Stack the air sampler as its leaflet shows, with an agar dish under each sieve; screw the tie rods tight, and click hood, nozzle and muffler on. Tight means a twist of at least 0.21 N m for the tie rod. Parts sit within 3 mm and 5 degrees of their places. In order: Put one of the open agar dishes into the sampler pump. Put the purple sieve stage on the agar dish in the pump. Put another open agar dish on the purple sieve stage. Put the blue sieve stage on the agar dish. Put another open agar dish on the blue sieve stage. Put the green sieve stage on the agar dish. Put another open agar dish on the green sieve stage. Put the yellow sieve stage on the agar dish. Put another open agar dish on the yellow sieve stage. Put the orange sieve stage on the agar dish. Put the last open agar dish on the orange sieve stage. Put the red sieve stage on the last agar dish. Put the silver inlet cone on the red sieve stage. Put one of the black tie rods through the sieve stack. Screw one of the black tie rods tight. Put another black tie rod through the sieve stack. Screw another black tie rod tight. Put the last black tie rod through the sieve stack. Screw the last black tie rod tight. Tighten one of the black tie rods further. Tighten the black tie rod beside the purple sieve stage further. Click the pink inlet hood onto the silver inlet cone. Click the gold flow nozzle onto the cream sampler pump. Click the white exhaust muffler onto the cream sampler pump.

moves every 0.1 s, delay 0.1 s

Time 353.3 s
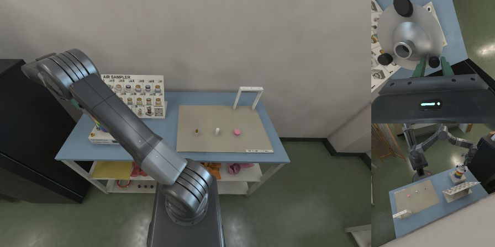C549 R361637398500600500461500408039e426553337 E501549

R501484499500454501500
R501480499500445501500
R502481499500445500500
R502482500500445500500
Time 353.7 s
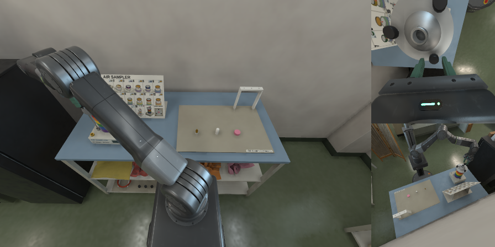C549 R361631398500600500523500403045e427551336 E501549

R502482502500445500500
R504483506500444500500
R505486509500444500500
R507490512500445500500
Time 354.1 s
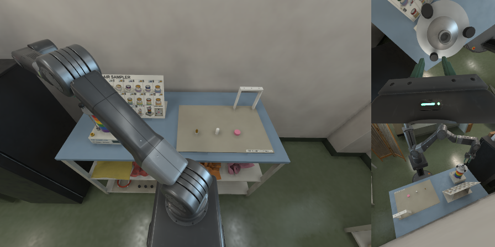C549 R362624400500600500587500451045e428550336 E501549

R507494514500445500500
R509497515500445500500
R509499515500444500500
R509499515501444500500
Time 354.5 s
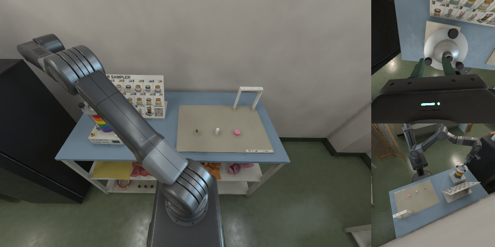C549 R365622406500600500595500530045e429552339 E501549

R510498515501445500500
R511498514500445500500
R511499513500444500500
R512500513500444500500
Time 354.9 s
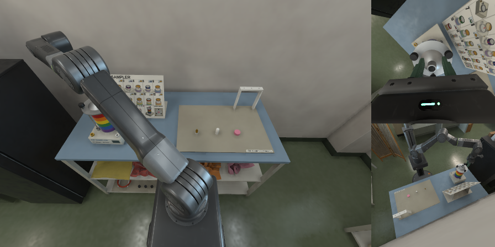C549 R369622413500600500542500591045e430554343 E501549

R512499512500445500500
R512500512500445500500
R513503512501445500500
R512507510501445500500
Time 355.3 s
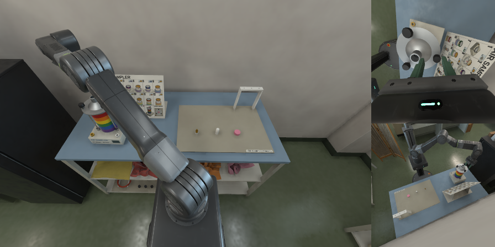C549 R373623419500600500462500593045e431555347 E501549

R509510507500444500500
R506513505500444500500
R504516503500445500500
R503517500500445500500
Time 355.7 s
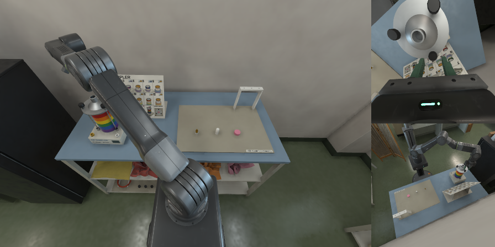C549 R376628422500600500406500535045e433556349 E501549

R502517499500444501500
R501516499500444501500
R501514499500449500500
R500508498501468500500
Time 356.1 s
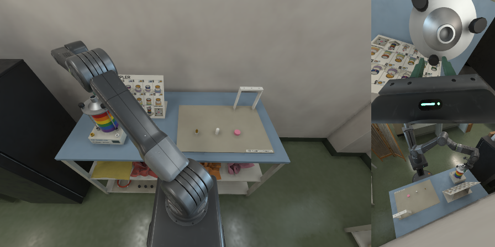C549 R377635423500600499411500455045e432558350 E501549

R501502498501488500500
hold
hold
R501499499500502501460
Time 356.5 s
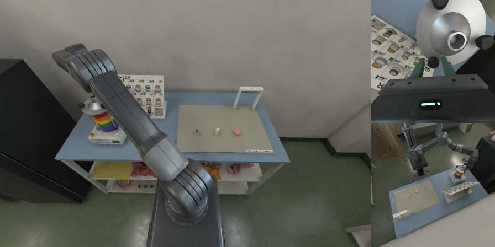C549 R377637422500600500421501439045e432558350 E501549

R501499499500508501460
R501498499500526500460
R501498499500545500500
R501499499500555500461
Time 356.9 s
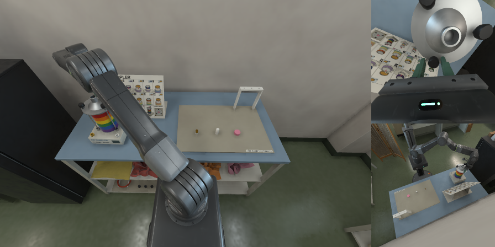C549 R377637422500600500407500462029e432558350 E501549

R502499499500557500500
R501499499500557500500
R501499499500556500500
R501499499500556500500
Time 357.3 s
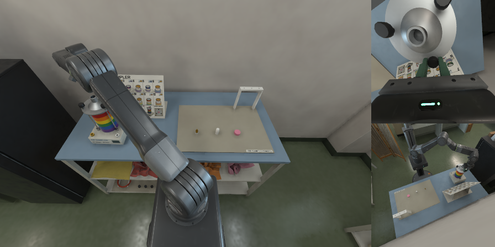C549 R377637422500600500410500544027e432558350 E501549

R501499499500557500500
R501499500500557500500
R501499500500557500500
R501499500500557500500
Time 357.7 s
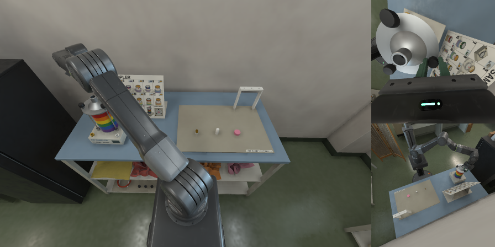C549 R377637422500600500473500596027e432558350 E501549

R501499500500557500500
R501499500500556500500
R501499500500556500500
R501499500500557500500
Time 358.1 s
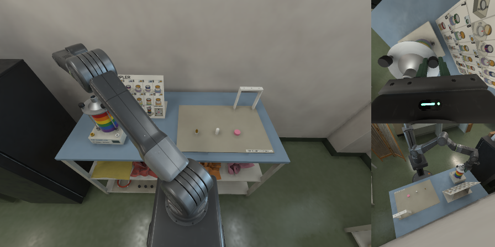C549 R377637422500600500553500585027e432558350 E501549

R501499500500558500500
R501499500500558500500
R502499500500557500500
R502499500501557500500
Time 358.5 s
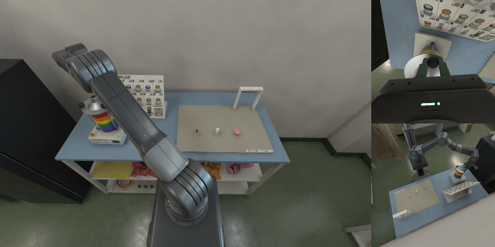C549 R377637422500600499599500517027e432558350 E501549

R502499500501558500500
R501499499500558500500
R501499499500558500500
R501499499500558500500
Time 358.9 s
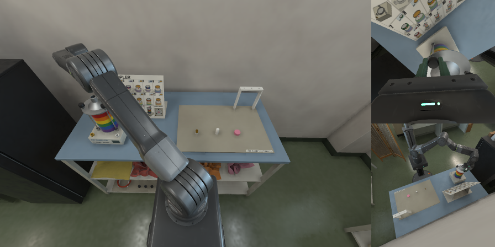C549 R377637422500600500579500438027e432558350 E501549

R501499499500558500500
R500499499501558500500
R500499499501559500500
R500499500501558500500
